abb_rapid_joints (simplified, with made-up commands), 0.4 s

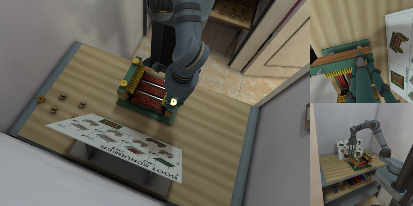R joints 0 -29 29 90 -20 72 -110, 554 190 152, -1 -1 -100, 87 50 -1, 36. Torso joints 759. Base. Camera 887 208 838, -40 -11 -91, -37 93 5
MoveAbsJ [-0.2,-29.5,28.8,90.4,-20.5,72.3,-110.0], v10, fine, tool0;
g_MoveTo 35.6;
Set_torso [758.9];
Set_base [0.0,0.0,0.0];

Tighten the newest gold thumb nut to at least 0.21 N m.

MoveAbsJ [0.0,-29.9,28.5,90.9,-20.5,71.8,-111.7], v10, fine, tool0;
g_MoveTo 20.6;
